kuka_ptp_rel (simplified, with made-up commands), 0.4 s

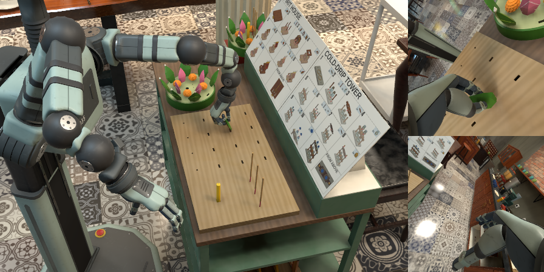R joints 155 -19 -61 119 -61 -15 -7, 444 -331 438, 0 0 -100, 100 0 0, 81, tips 13 -10 103, 18 89 104, 3 90 105, -11 90 102. L joints 96 1 -51 79 -60 -22 -143, 445 399 77, 37 18 -91, 81 41 42, 7, tips 13 -28 105, 20 -47 105, 6 -47 105, -8 -34 53. Torso joints 792. Base. Camera 695 -876 1214, -19 71 -68, 97 24 -2

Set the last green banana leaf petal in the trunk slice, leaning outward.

R: PTP_REL {A1 -0.02, A2 -0.04, A3 0.04, A4 -0.04, A5 0.01, A6 0.00, A7 0.08}
L: PTP_REL {A1 3.36, A2 3.52, A3 0.72, A4 1.47, A5 -0.35, A6 -1.68, A7 7.20}
L: GRIP(0.0)
